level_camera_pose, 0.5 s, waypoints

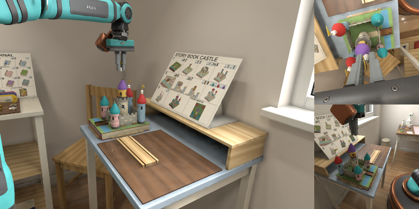R -157 119 936, 1 100 0, -83 1 -55, 11. Camera 415, 1 29 96, 100 -4 0
R461530484501600500417501445011

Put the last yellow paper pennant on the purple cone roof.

R462536491501600500417500445009
